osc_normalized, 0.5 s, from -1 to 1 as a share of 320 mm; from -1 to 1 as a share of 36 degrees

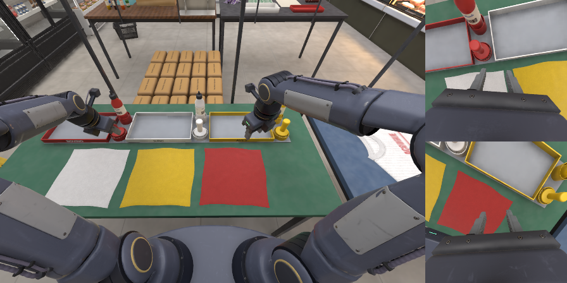R 454 -149 178, 19 4 -98, 53 -84 7, 45. L 499 401 141, 41 1 -91, -22 -97 -12, 45. Base. Head 0 52. Camera 47 1 648, 61 0 -79, 0 -100 0

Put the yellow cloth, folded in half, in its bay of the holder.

[-0.078, 0.260, -0.089, -0.071, 0.091, 0.529, 0.18, -0.097, -0.077, -0.038, 0.115, 0.160, -0.534, 0.19, 0.000, 0.000, 0.000, 0.000, 0.000]
